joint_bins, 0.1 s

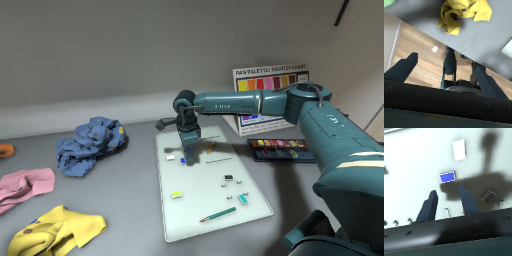R joints 86 48 -95 95 -93 84 -29, 487 -247 49, -1 -2 -100, 97 -25 -1, 41. L joints -18 128 50 130 134 -85 61, 284 210 283, 0 0 -100, 0 -100 0, 110. Torso joints 338. Base. Head -30 36. Camera 105 -43 481, 70 -40 -59, -50 -87 0

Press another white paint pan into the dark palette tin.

133 126 123 127 131 126 128 94 128 128 128 127 129 127 128 255 127 128 128 128 128 128
